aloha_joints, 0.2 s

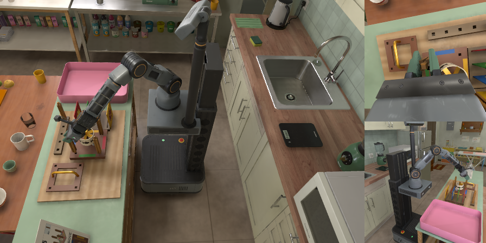R joints -40 37 91 126 -28 80, 570 327 181, 64 3 -77, 5 -100 0, 19. Torso joints 516. Base. Camera 106 1133 1336, -8 -62 -78, -100 4 7
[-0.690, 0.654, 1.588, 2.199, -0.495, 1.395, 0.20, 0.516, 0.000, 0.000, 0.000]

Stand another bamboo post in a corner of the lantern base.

[-0.690, 0.671, 1.590, 2.170, -0.483, 1.429, 0.00, 0.516, 0.000, 0.000, 0.000]
